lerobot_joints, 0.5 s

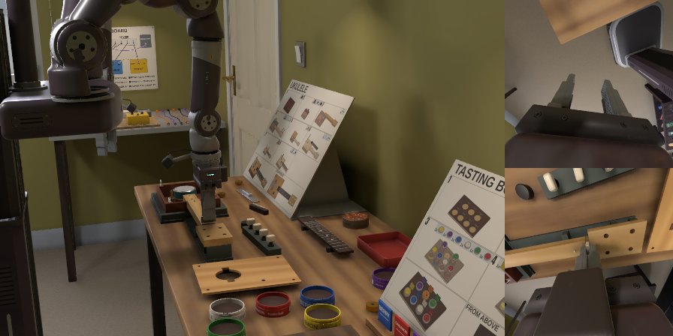R joints -6 37 53 95 1 -5 6, 324 -160 80, 0 0 -100, -2 -100 0, 5. L joints 73 43 25 128 0 -16 74, 128 409 137, 0 0 -100, -54 -84 0, 50. Torso joints 863. Base. Camera 40 -1588 549, 26 94 -24, 96 -27 -3
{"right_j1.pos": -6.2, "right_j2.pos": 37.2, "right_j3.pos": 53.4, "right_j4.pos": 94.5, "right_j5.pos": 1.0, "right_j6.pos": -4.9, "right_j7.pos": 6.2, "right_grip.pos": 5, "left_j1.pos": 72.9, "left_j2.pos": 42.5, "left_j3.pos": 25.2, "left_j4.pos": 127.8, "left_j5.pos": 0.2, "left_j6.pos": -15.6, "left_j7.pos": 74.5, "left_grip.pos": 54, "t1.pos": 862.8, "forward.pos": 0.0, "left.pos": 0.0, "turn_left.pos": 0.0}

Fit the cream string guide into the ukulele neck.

{"right_j1.pos": -5.9, "right_j2.pos": 38.6, "right_j3.pos": 53.7, "right_j4.pos": 93.4, "right_j5.pos": 1.1, "right_j6.pos": -5.6, "right_j7.pos": 6.0, "right_grip.pos": 0, "left_j1.pos": 72.9, "left_j2.pos": 42.5, "left_j3.pos": 25.2, "left_j4.pos": 127.8, "left_j5.pos": 0.3, "left_j6.pos": -15.6, "left_j7.pos": 74.5, "left_grip.pos": 54, "t1.pos": 862.8, "forward.pos": 0.0, "left.pos": 0.1, "turn_left.pos": 0.0}
